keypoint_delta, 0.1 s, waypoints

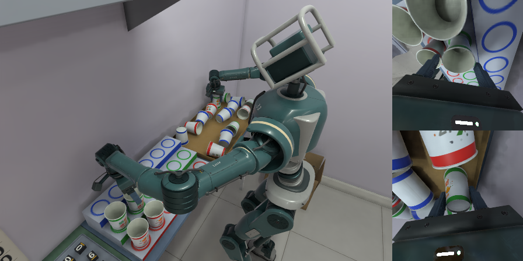R 128 783 1380, 13 93 33, -94 0 35, 53. L -235 712 570, 22 97 10, -48 2 88, 82. Base. Camera 1703, 0 60 80, 100 1 0

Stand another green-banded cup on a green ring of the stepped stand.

R501431500489507482499506482 L511459516
